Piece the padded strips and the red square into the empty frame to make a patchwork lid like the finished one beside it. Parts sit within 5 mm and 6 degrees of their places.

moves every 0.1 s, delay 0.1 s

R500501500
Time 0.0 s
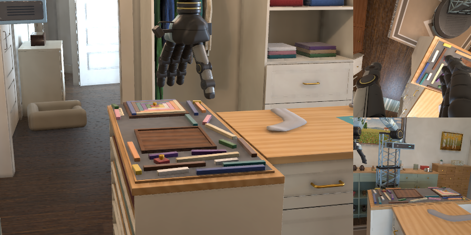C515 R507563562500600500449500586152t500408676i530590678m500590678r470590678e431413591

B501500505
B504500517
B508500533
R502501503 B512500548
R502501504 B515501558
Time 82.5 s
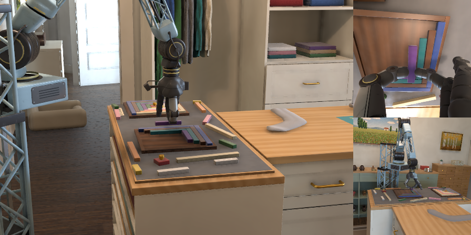C515 R495627703499600503483497598012t500481658i530606671m500516660r470606671e443459677

R500501500500500500500
R500501500
hold
hold
R499507501
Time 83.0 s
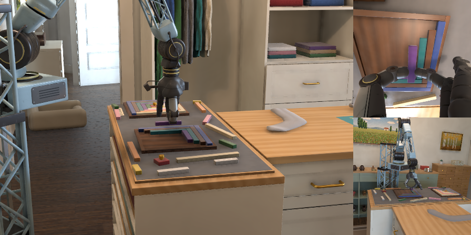C515 R495627704500600503483497599012t500481658i530606671m500516660r470606671e443459677

R498514502
R498518503500499500500
R499517503
R500515501
R500513501
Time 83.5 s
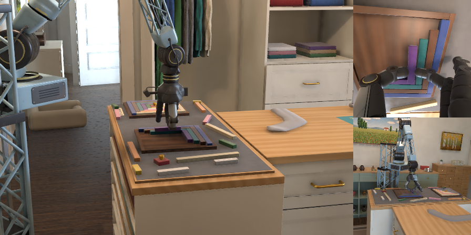C515 R494634705500600503482497598012t500481658i530606671m500516660r470606671e448463680

R502509504
R504504506
R503503505
R501504502
hold
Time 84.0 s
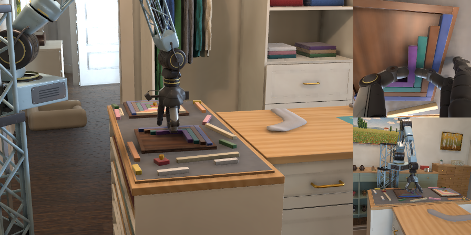C515 R495637706500600503482497598012t500480658i530606671m500516660r470606671e450466681

hold
Rt500502499m500497499
R500500500t500501500m500499500
R500495500t500499500m500501500
R501490499500501500500
R507484496500504500500t500498500
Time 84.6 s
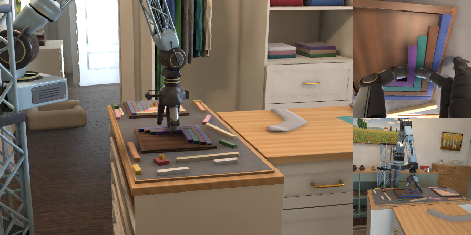C515 R495635706500600503482497598012t500480659i530606671m500516660r470606671e450465681

R515482492500509500500t500496500i500507495m500504500r500508495
R526484486499516500500t500497499i500513491m500504500r500513491
R534489480499522501500i500514490m500504500r500515489
R542494477499527500500i500511491r500511491
R547498473499530500500i500507494r500507494
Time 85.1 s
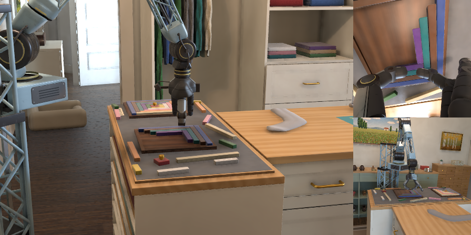C515 R510627698500600502515497599020t500477658i530620661m500520660r470620661e448463678

R549500472499531500500
R550501472499531500500r500503498
R550502472498532500500i500501499
R549502473498531500500
R542501477499526500500
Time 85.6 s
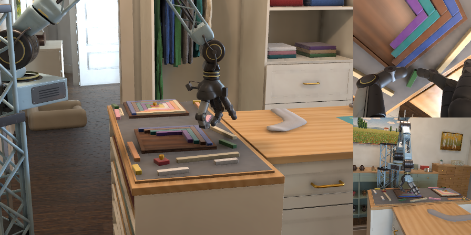C515 R533627685500600501562500578021t500477657i530624657m500521660r470625657e456471679

R533501481499520499500
R521501487499514499500
R512501493500508499500
R506500498500503499500
hold
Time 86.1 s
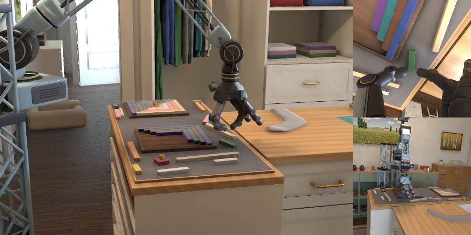C515 R546627677500600500582500558021t500477658i530624657m500521660r470625657e463479679

hold
R499502500
R499501499500500500500
hold
hold
